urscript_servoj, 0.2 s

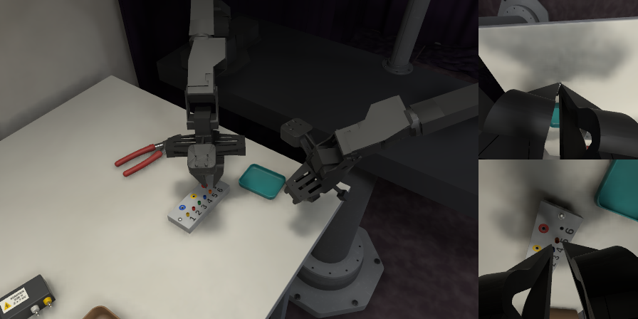R joints 36 32 85 1 52 -1, 473 -163 850, 15 12 -98, -60 80 1, 13. L joints 50 42 71 19 57 -66, 373 6 829, -10 -31 -95, 96 -29 0, 3. Camera 846 181 1433, -57 -41 -71, -58 82 -1
servoj([0.6351, 0.5519, 1.4842, 0.0133, 0.9141, -0.0135]) # right
rq_move(203) # right
servoj([0.8776, 0.7383, 1.2444, 0.3297, 0.9993, -1.1501]) # left
rq_move(245) # left

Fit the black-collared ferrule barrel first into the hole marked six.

servoj([0.6044, 0.4982, 1.4560, 0.1046, 0.9414, -0.0608]) # right
rq_move(164) # right
servoj([0.8616, 0.7121, 1.2259, 0.3925, 0.9786, -1.1774]) # left
rq_move(255) # left
